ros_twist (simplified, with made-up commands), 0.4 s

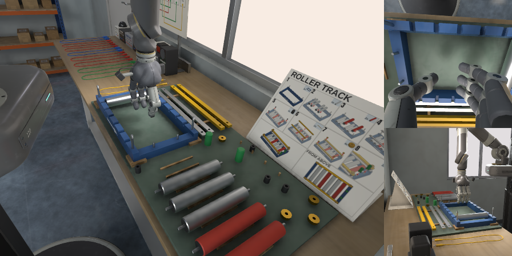R 388 340 929, 0 2 -100, -33 94 2, 43, tips 0 -34 176, 30 32 178, 0 32 178, -30 32 178. Base. Camera 341 -391 1363, 24 78 -58, 97 -24 8

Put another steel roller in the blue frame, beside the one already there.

twist: {linear: {x: 0.089, y: -0.253, z: 0.007}, angular: {x: -0.13, y: -0.05, z: 0.01}}
gripper: {position: 0.043}
thumb: {thumb_x: 0.000, thumb_y: 0.000, thumb_z: 0.000}
index: {index_x: 0.000, index_y: 0.000, index_z: 0.000}
middle: {middle_x: 0.000, middle_y: 0.000, middle_z: 0.000}
ring: {ring_x: 0.000, ring_y: 0.000, ring_z: 0.000}
cmd_vel: {linear: {x: 0.000, y: 0.000}, angular: {z: 0.000}}
